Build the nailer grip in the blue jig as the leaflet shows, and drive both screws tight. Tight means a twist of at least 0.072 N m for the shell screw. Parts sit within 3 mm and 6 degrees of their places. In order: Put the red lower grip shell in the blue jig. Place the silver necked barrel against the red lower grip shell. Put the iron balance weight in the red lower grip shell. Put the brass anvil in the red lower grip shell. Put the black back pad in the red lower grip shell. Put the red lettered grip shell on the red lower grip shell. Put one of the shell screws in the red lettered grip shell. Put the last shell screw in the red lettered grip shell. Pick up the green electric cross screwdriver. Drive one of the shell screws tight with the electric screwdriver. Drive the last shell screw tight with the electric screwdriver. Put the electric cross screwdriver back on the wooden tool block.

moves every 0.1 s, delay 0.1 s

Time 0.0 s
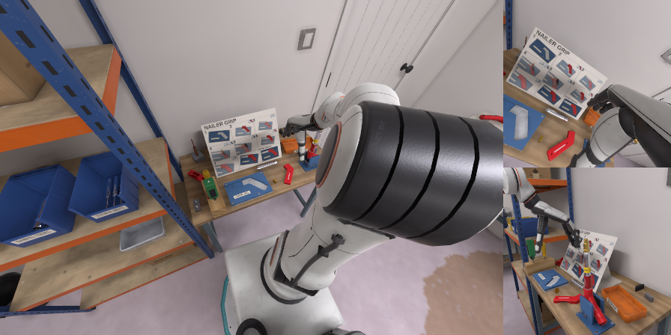C551 R548636391501600500472500596136t521485675i530648677m506649678r482650673l460647646e528529273

hold
Ri499500500m500497500
Ri497500500m500473498r500485502l500497502
Ri494500500m501438479r501441491l502469509
Ri493500499m502425446r502417458l509424494
Rm503449441r503434425l510416453
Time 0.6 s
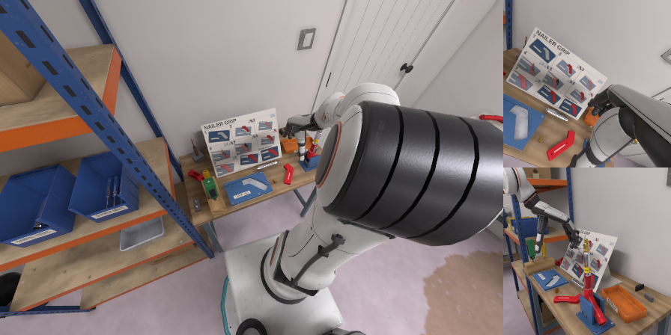C551 R548636391500600500472500596125t521485675i526649677m506613672r482622674l461636651e528529273

Rm502480460r502473437l506450436
Rm501496486r501496470l501489454
R500500500m500499491l500502481
Ri500501500r500500497l501501494
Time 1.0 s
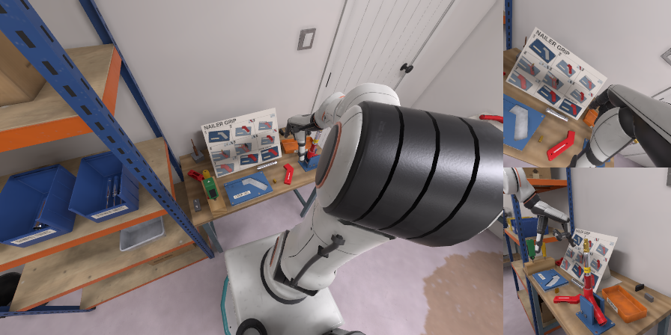C551 R548636391501600500472500596097t521484675i522643678m509562612r485557596l469554592e528529273

R492499498500501500500t500506501i500496500l501501496
R481497496500503500500t500511501i500490500
R468495495500504500500t500513501i500488500
R458495493500505500500t500513500i500489500
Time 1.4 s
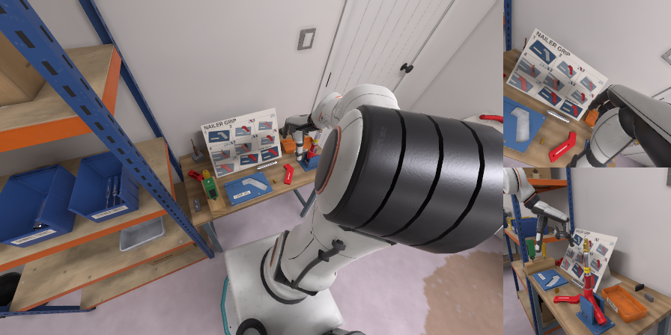C551 R544636390500600500474500597087t522491676i522637678m509562606r485557593l470555585e527529271

R453494493500506500500t500513500i500488500
R452494492500507500500t500512500i500489500
R454494493500506500500t500512500i500489500
R453494493500506501500t500511500i500488500
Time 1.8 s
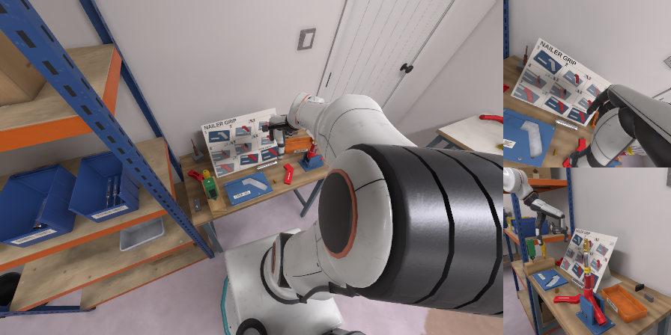C551 R525634388501600500483500598062t522508677i522621678m509562606r485557593l470556585e527530261

R454494493500506501500t500510500i500488500
R454494493500506501500t500510500i500489500
R454494493500507501500t500510500i500495500
R453495494500507501500t500499500
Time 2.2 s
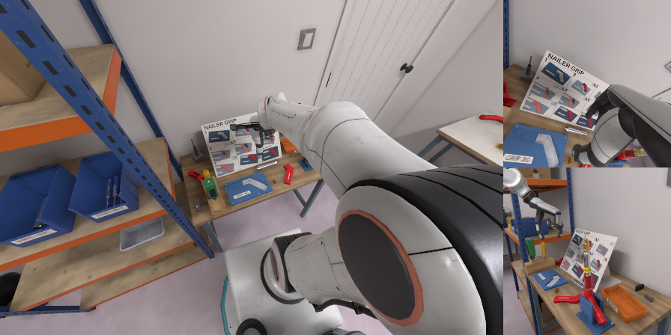C551 R505631385501600500492500600041t522522677i522606678m509561606r485557593l470556585e530530258

R451495493500507501500t500507499i500489498m500500497r500500498l500500498
R450494493500506501500t500502500i500498500m500501500r500500501l501500500
R451494493500506501500t500501500m500500501r500500501
R453495494500506501500t499501501i499504501
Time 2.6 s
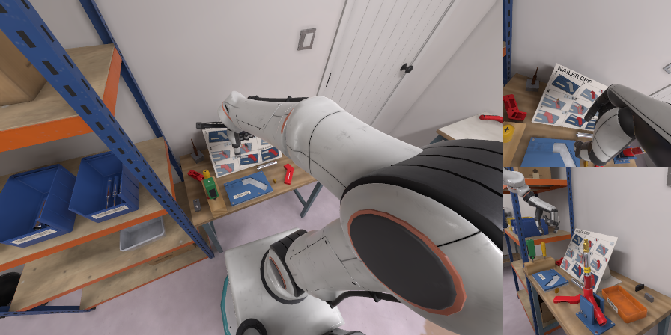C551 R484629383501600501502499600030t522529676i522599677m509561604r486557592l470556584e532530263

R457495494499506501500t500502500
R464496494499505501500
R472497496499503501500
R486498498
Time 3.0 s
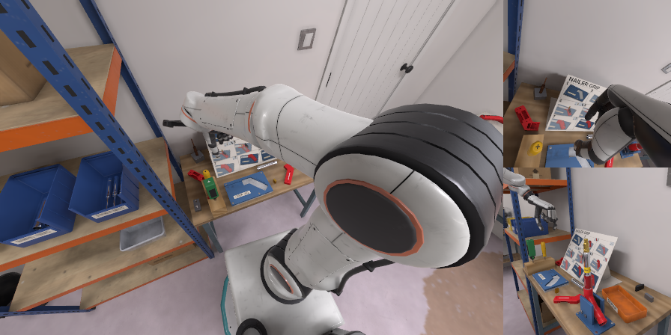C551 R465627380501600501511499599031t521530677i521603678m509561606r486557594l470556585e528529271

R496499499500500501500
hold
hold
R502499500
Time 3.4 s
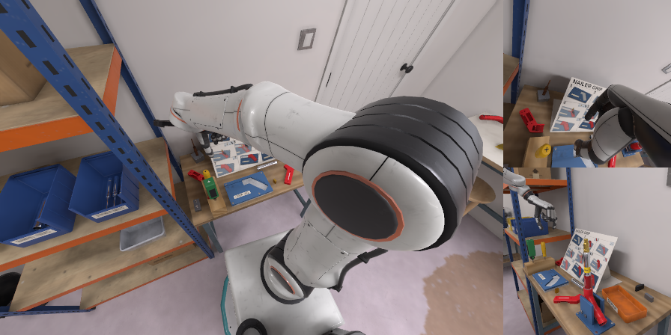C551 R467628380501600501511499599031t522530676i521603678m509561606r486557594l470556585e535530274

hold
R502499500
R502498500
hold
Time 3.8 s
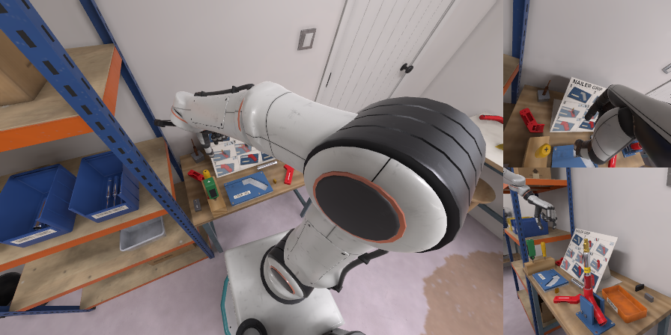C551 R461626380500600501512499599031t522530676i521603678m509561606r486557594l470556585e527529272

R502499499
hold
hold
B500496500
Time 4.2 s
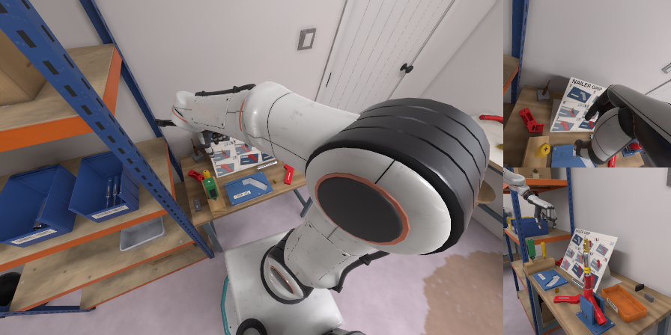C551 R462626380500600501512499599031t522530676i521603678m509561606r486557594l470556585e527529272

B501487500
B503474500
B504461500
B505450500
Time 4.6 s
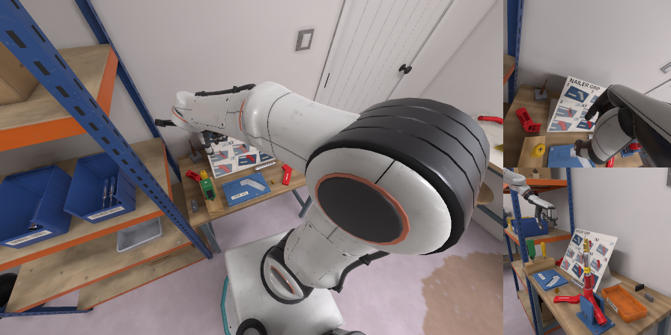C551 R460624379501600501511499599031t522530676i521603678m509561606r486557594l470556585e527527273

B506443500
B506438500
B506437499
B506439499
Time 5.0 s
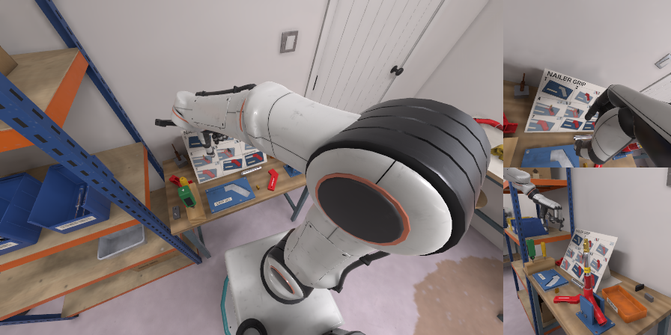C552 R466628380500600501512499599031t522530676i521603678m509561606r486557594l470556585e532531272

B506445500
B505451500
B504461500
B503472500
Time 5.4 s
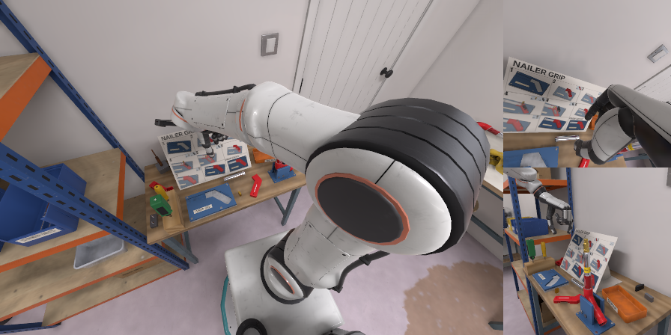C551 R468624380500600501511499599031t522530676i521603678m509561606r486557594l470556585e535527273

B501485500
hold
hold
hold
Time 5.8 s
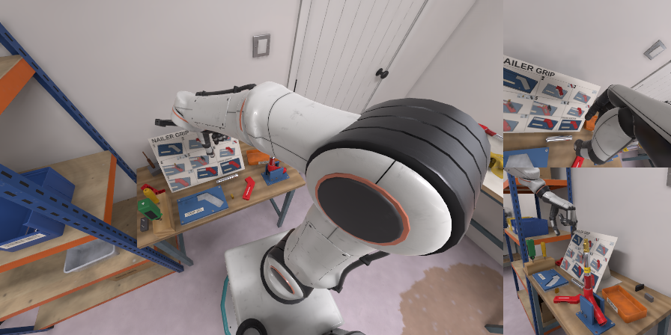C552 R464627377500600500511500599031t522530676i521603678m509561606r486557594l470556585e532530270

hold
hold
R501501500
R501505500e500506500
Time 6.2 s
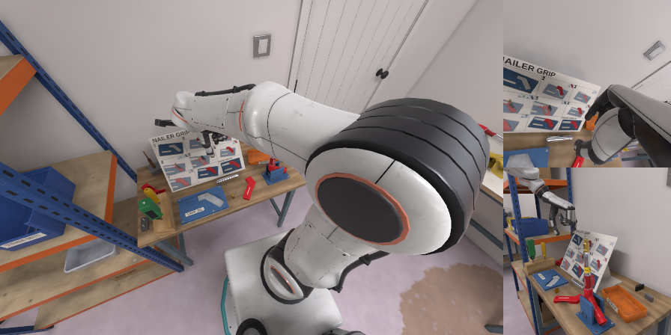C552 R465627377500600501511499599031t522530676i521603678m509561606r486557594l470556585e532530271

R501511499e500512500
R501516499e501517499
R501520500e500520500
R501525500e499522501
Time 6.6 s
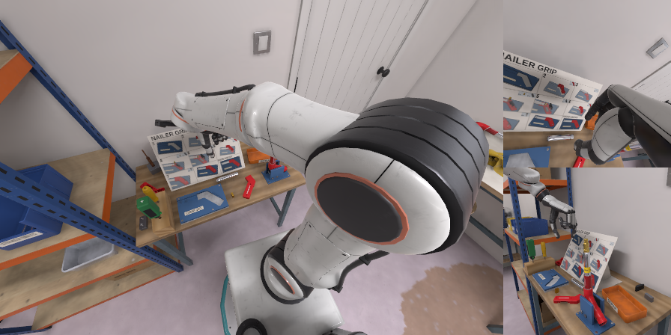C552 R461627378500600501511499599031t522530676i521603678m509561606r486557594l470556585e528530271

R501526500e499522501
R501522500e500521500
R501520499e500521500
R501520499e500521500
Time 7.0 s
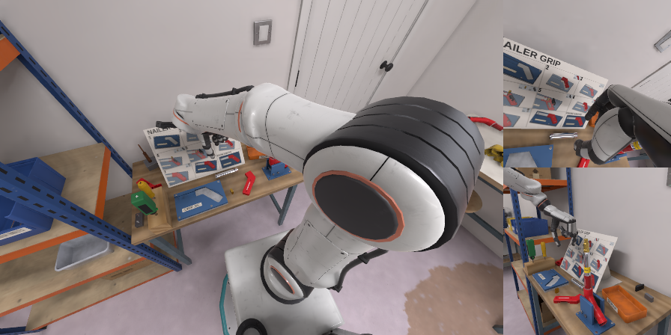C552 R461631377500600501511499599031t522530676i521603678m509561606r486557594l470556585e527532270

R501521499e500521500
R501519500e500521500
R501519500e500520500
R501519500e500520500
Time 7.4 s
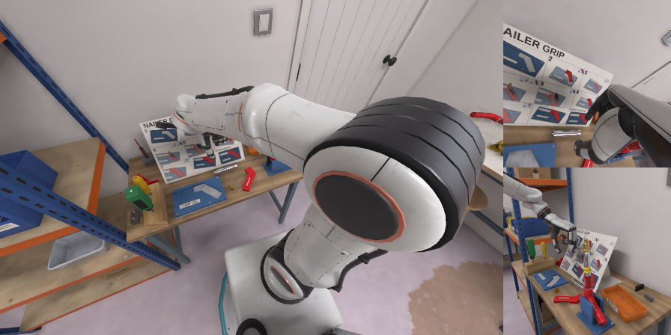C551 R462626379500600501513499599031t522530676i521603678m509561606r486557594l470556585e527527272

R501519500e500520500
R500519500e500521500
R500521499e500521500
R501521499e500521500
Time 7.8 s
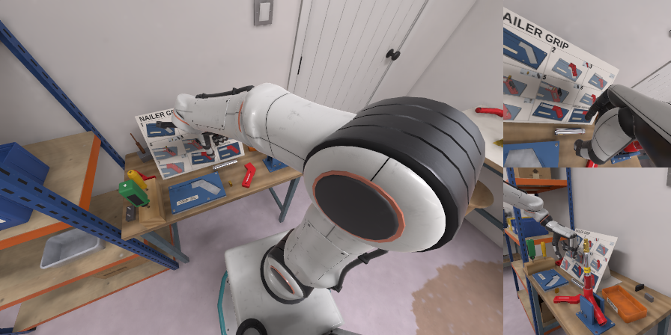C552 R461631378500600501511499599031t522530676i521603678m509561606r486557594l470556585e528532272

R501520500e500521500
R501519500e500521500
R501520500e500521500
R501519500e501521499
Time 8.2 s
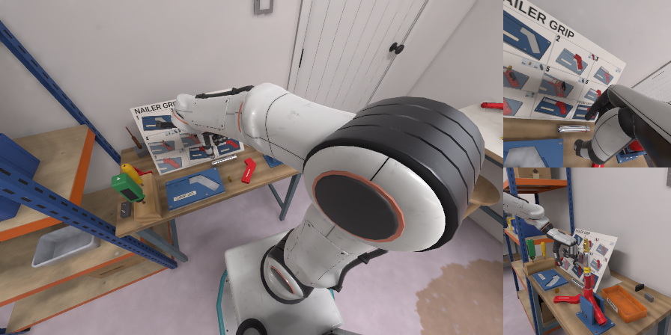C551 R465627375500600501511499599031t522530676i521603678m509561606r486557594l470556585e532528269

R501515500e501521498
R501510499e502517498
hold
R500500500
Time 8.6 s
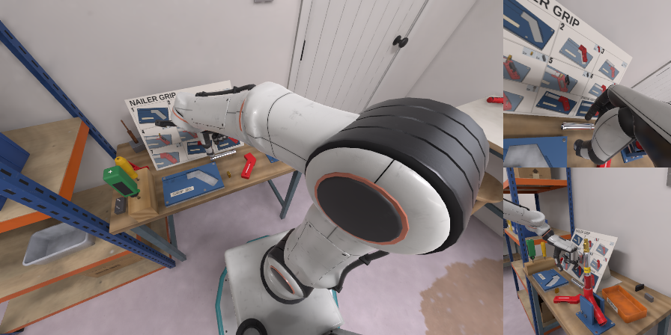C552 R463629377500600501512499599031t522530676i521603678m509561606r486557594l470556585e529532270

hold
hold
hold
R491493497500503500500
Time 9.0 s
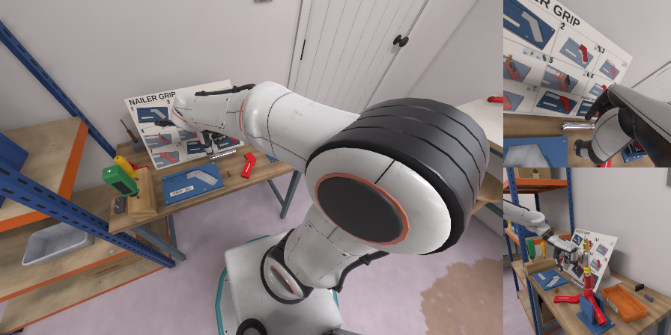C552 R461627375500600501511499599031t522530676i521603678m509561606r486557594l470556585e529530269

R479485494500505500500
R466481492500505500500
R458481492500504500500
R452481493
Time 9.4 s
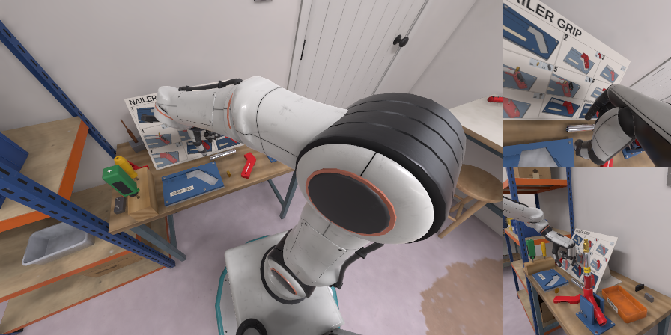C552 R453622373500600501517499599031t522530676i521603678m509561606r486557594l470556585e526530271

R450482493499501500500
R450484494499501500500
R449486494500501501500
R449488493500501501500
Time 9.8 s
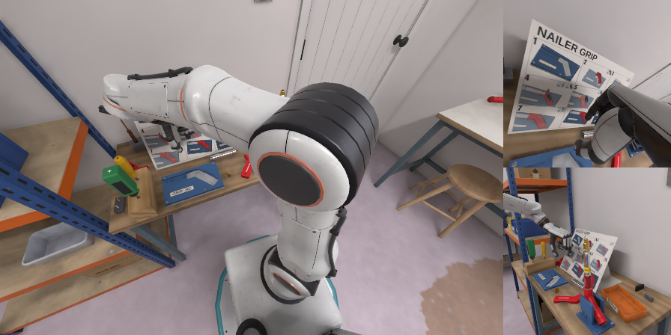C552 R432614370501600501520499598031t522530676i521603678m509561606r486557594l470556585e514532279

R449490493499501501500
R449493494499502501500
R448495494500502501500
R449500494500503501500
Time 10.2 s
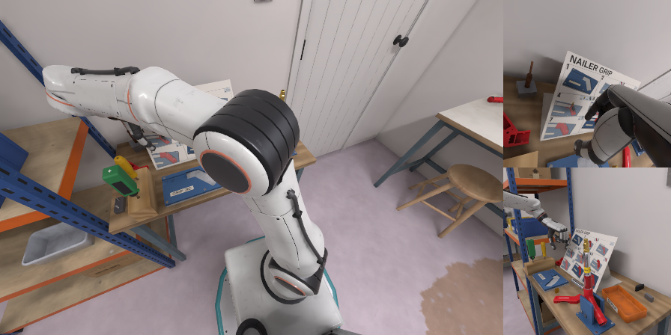C552 R409610367501600501522499597031t522530676i521603678m509561606r486557594l470556585e498538285

R449505494500504501500
R450514494500505501500
R454522494500507501500
R464532495500509501500
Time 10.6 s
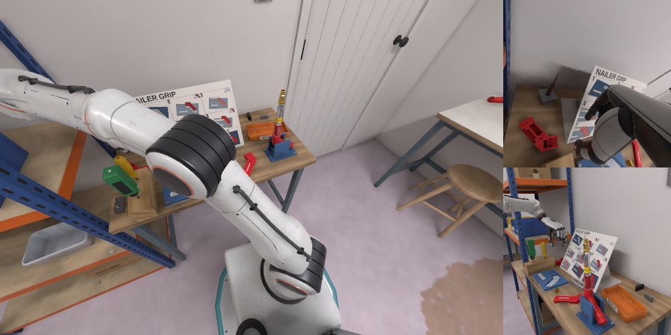C552 R387612364501600501529499596031t522530676i521603678m509561606r486557594l470556585e477551290

R472540496500510501500
R484540498500509501500
R493536498500508501500
R498528499500507501500
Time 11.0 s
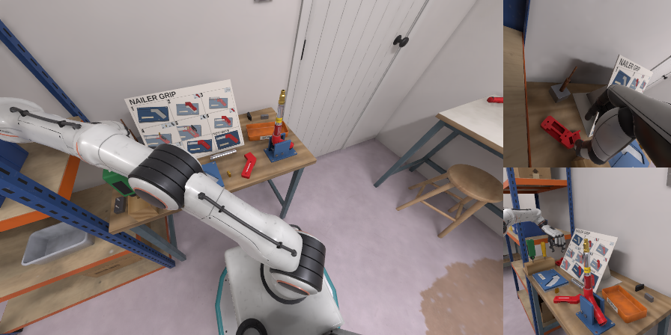C552 R375628363501600500542499591031t522530676i521603678m509561606r486557594l470556585e462568293

R499522499500506501500
R500511499
R501503499
hold
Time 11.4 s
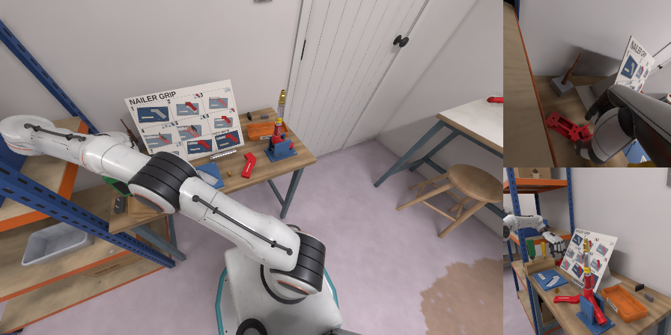C552 R373638362500600500550500587031t522530676i521603678m509561606r486557594l470556585e459573294

hold
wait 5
R500498499
hold
hold
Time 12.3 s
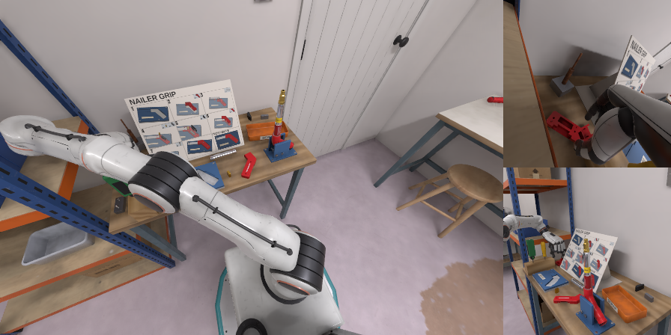C552 R373638362500600500549500587031t522530676i521603678m509561606r486557594l470556585e458573294

hold
R500506500
R500514500
R500517499
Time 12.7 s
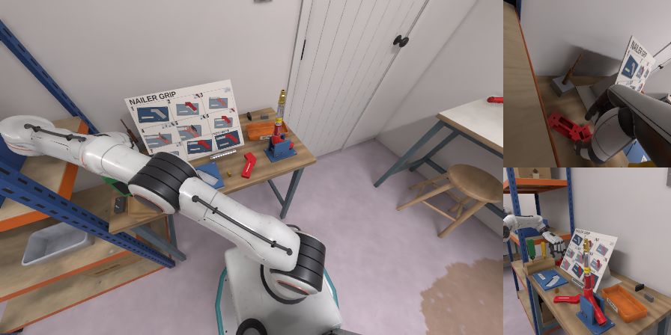C552 R373639362500600500549500587031t522530676i521603678m509561606r486557594l470556585e458573294

R500513499
R501510499
R501509500
R501507500
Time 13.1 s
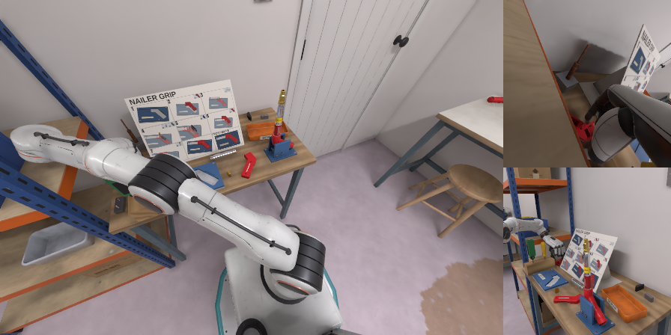C552 R373645362500600500549500587031t522530676i521603678m509561606r486557594l470556585e458574294

R501505500
R502502499
hold
hold
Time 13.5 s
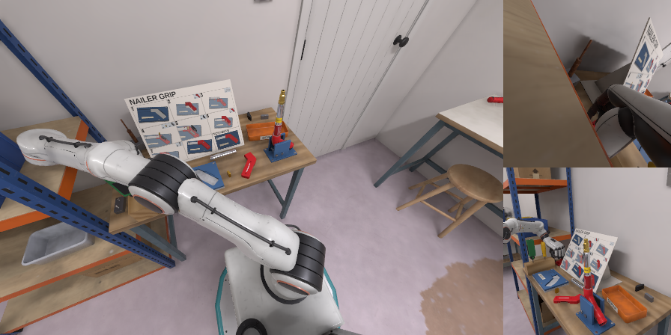C552 R373648362500600500549500587031t522530676i521603678m509561606r486557594l470556585e457575295

hold
Rt500502500i500496499
Rt500505500i500493499
hold
Rt500504500i500496500
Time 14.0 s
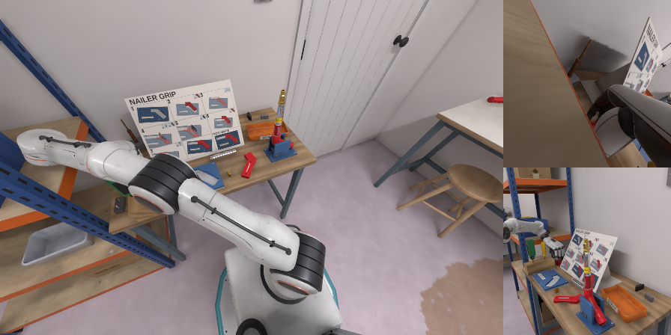C552 R373648362500600500549500587025t522533676i522598678m509561606r486557594l470556585e458574294

Rt500504500i500497500
Ri500497500
Rt500504500i500496500
Rt499504500
Rt499500500i499500500
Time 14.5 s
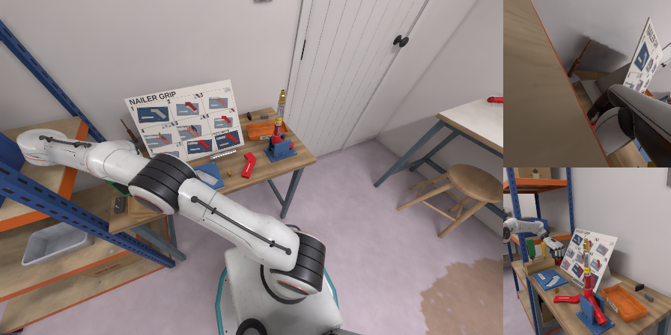C552 R373648362500600500549500587019t522538677i522595678m509561606r486557594l470556585e458574294

Rt501509498i501491498m500501498r500500498l500500498
Rt501518495i502482495m500499495r500500496l500500496
Rt502524493i503476493m500500495r500500496l501500496
Rm500500495r500500496l501501496
Rt502524493i503476493m500500495r500501496l501501496
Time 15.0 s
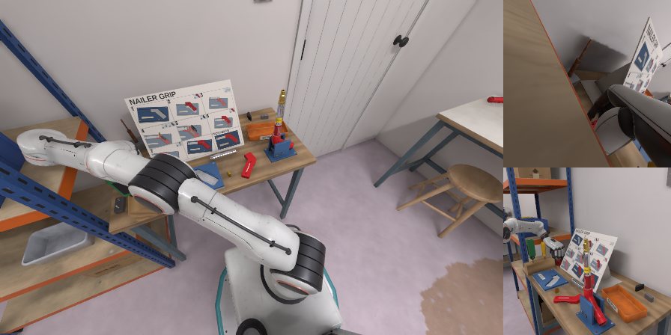C552 R373648362500600500549500587016t521540676i521593678m509561600r486557589l470556581e458574294

Ri504476493m500500496r500501496
Rm500500496r500501496l500501497
Rm500500496r500501496l500501497
R501497500m500500496r500501496l500501497
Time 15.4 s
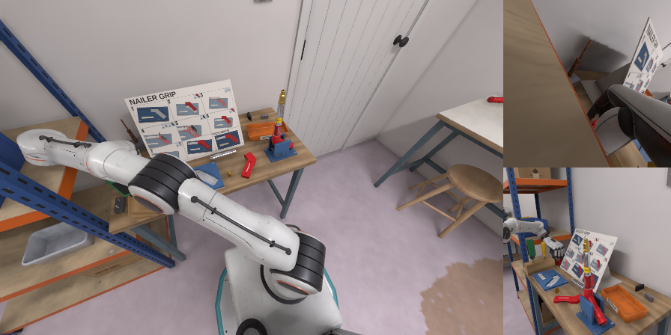C552 R373648362500600500549500587016t521540676i522593678m509562595r486558584l470557576e458574294

R501489500m500501496l500501497
R501479500501498500500r499502498
R501466500501494500500m500502498l500501498
R502456501500490500500
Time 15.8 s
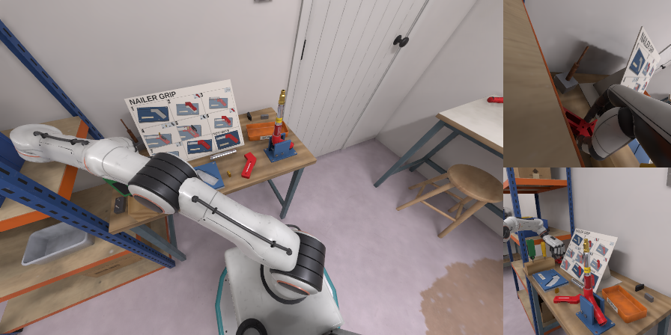C552 R373642362500600501547499588016t521540676i522593678m509563590r486559581l469559573e458573294

R503448503500486501500r500502499
R504446503500483501500
R504445502500481500500
R504444503500480500500
